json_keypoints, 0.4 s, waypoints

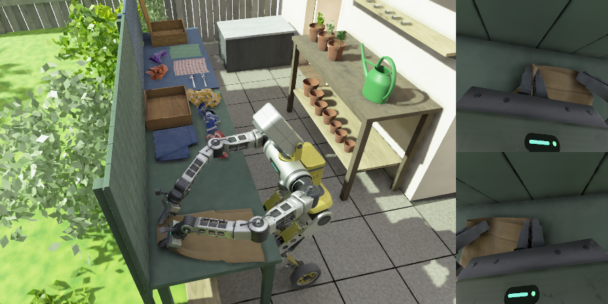R 704 -2 829, 64 19 -74, 11 -98 -16, 5. L 718 125 829, 60 -28 -75, -27 -95 13, 5. Base. Camera 677 1021 2112, -23 -71 -66, -94 33 -3
{"right": {"points": [626.9, -25.4, 918.3, 702.2, 9.8, 830.9, 704.8, -14.2, 826.9]}, "left": {"points": [646.0, 158.9, 918.6, 715.0, 113.6, 830.7, 721.8, 137.1, 827.4]}, "base": [0.0, 0.0, 0.000]}

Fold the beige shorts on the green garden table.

{"right": {"points": [610.5, -21.8, 964.1, 683.3, 10.3, 873.7, 685.3, -9.4, 870.6]}, "left": {"points": [632.3, 161.6, 964.2, 698.7, 119.3, 873.1, 704.2, 138.4, 870.5]}, "base": [-0.1, 0.0, 0.000]}
